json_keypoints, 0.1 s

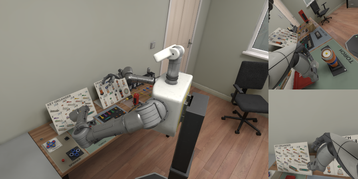R 687 -293 311, 32 70 -64, 91 -42 0, 52, tips 13 17 134, 26 85 135, 7 85 135, -11 43 71. L 622 36 74, 0 0 -100, 20 98 0, 14, tips 16 -29 122, 18 -70 124, 7 -49 67, -11 -46 60. Base. Camera -113 878 1152, 34 -77 -53, -90 -43 5
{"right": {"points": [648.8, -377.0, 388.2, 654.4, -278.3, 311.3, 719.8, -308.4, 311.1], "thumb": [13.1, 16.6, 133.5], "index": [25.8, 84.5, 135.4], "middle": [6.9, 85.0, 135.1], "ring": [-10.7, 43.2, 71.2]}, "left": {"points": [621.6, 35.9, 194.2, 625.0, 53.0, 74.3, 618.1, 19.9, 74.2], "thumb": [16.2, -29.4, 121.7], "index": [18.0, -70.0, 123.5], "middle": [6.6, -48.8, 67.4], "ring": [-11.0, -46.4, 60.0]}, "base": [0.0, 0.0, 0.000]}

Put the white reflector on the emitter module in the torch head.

{"right": {"points": [648.5, -376.7, 388.3, 654.0, -277.9, 311.4, 719.7, -308.2, 311.2], "thumb": [13.2, 16.7, 133.5], "index": [25.8, 84.7, 135.5], "middle": [7.1, 85.5, 134.7], "ring": [-10.8, 43.2, 71.3]}, "left": {"points": [611.0, 40.9, 230.3, 610.6, 51.5, 110.3, 610.9, 31.5, 110.2], "thumb": [16.2, -36.9, 120.6], "index": [19.2, -62.7, 120.5], "middle": [6.6, -47.9, 67.9], "ring": [-11.0, -46.4, 59.9]}, "base": [0.0, 0.1, 0.000]}
